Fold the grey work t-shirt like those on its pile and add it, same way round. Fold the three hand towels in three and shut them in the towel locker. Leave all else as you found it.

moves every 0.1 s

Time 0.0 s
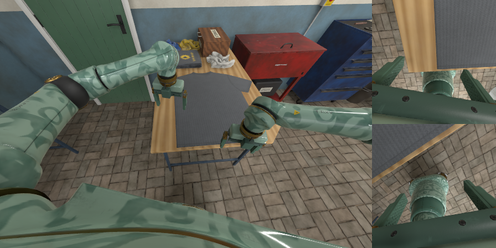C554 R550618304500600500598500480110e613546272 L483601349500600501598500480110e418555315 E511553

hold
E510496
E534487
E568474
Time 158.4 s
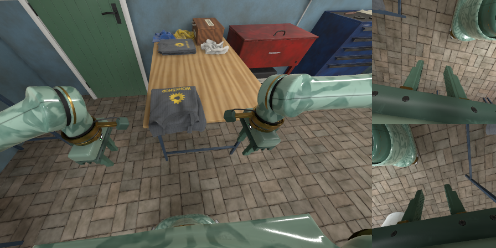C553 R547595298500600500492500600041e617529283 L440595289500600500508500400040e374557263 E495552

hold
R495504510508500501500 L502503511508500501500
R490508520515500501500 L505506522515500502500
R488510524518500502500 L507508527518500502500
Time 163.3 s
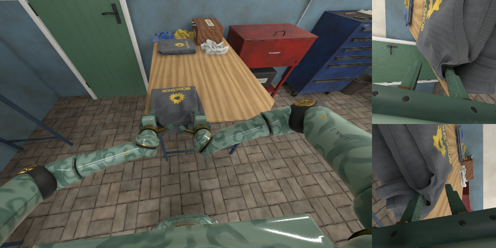C553 R511616353491534594497406534044e579562303 L459614351491534594503594466046e399588268 E495552

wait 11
R500501499500500500493 L500502499500500500490
R500503498500500500484e498499501 L500504498500500500481
R500505498 L501505497
R500505498501500500491 L501504498500500500491
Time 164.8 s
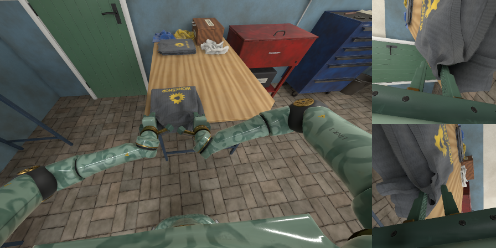C553 R511618352491534594497406534028e579562303 L460615351491534594503594466027e400588267 E495552

R501505497 L500504498
R501504498500500500491 L500504498500500500491
R500504498 L500504498
R500505498500500500495 L500504498500500500495
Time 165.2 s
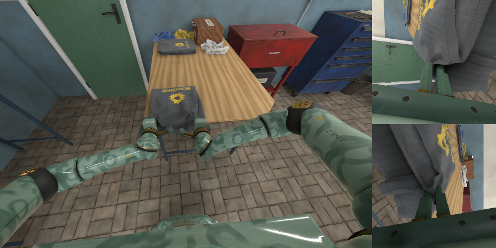C553 R511620351491534594497406534009e578564303 L460617350491534594503594466008e400589267 E495552

R500505498 L500505497
R500504498 L500504497
R500502498 L500502499
hold
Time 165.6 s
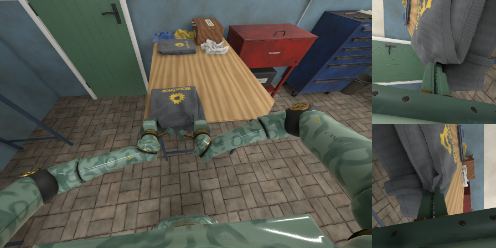C553 R511621351491534594497406534004e578565302 L460619350491534594503594466003e400589266 E495552

L500500500500500500490
hold
hold
R501492507 L500492506
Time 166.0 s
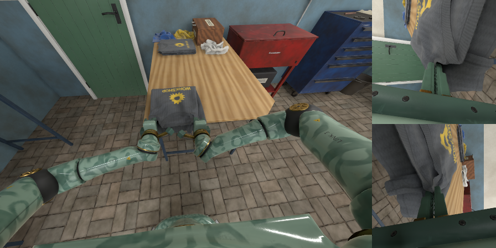C553 R511621351491534594497406534004e578565302 L460619350491534594503594466002e400589266 E495552

R502483516 L499483513
R502478520e503478507 L498479517
R501478520 L498479518
R500477519 L498479518
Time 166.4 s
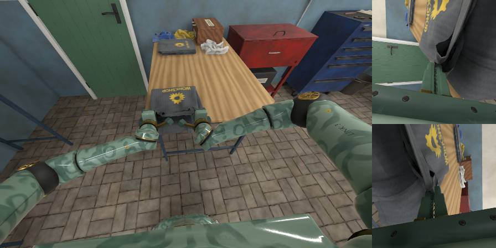C553 R512612359491534594497406534004e579558305 L459610357491534594503594466002e400586270 E495552

R501477520500499499500 L498478518e500486513
R500477521499499499500 L497478519499500499500
R499476522497500500500 L497478521497500499500
R499475523497500500500 L497476523496500500500
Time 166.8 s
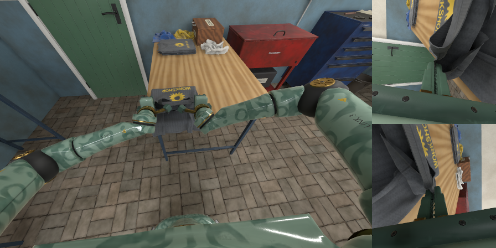C553 R512603369491537593497407536004e580550306 L458601366491537593504593464002e401580275 E495552

R500475524497500500500e498475504 L498475524497500500500
R499474525497500500500 L498475525497500499500
R498474525497499499500 L497475525496500499500
R498473525497499499500 L497474525496500500500
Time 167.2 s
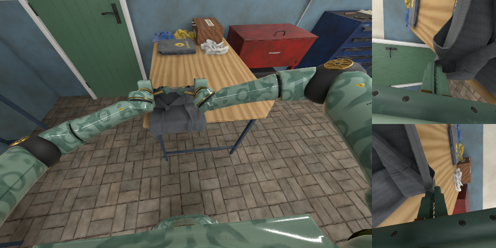C553 R512592380491541591496409541004e578540308 L457591377491542591504591459002e403573282 E495552

R499473525497500500500 L498473525497500500500
R499474523496500500500 L497474524497500499500e507477515
R499475521496500500500 L498475522497501499500
R499475519497500500500 L497476519497500500500
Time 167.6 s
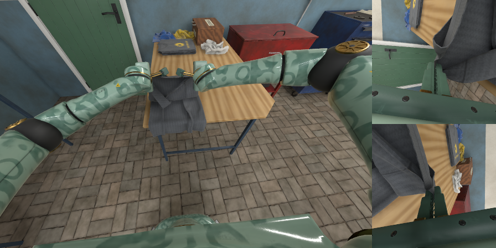C553 R511581390492546588496411546004e576532308 L456580388492546589504589455002e407564289 E495552

R499476517497500500500e492482500 L498477517497500500500
R499477513497500500500e491482500 L499478513496500499500
R499478510497500499500 L499478510497500499500
R500481507 L499480507498500500500
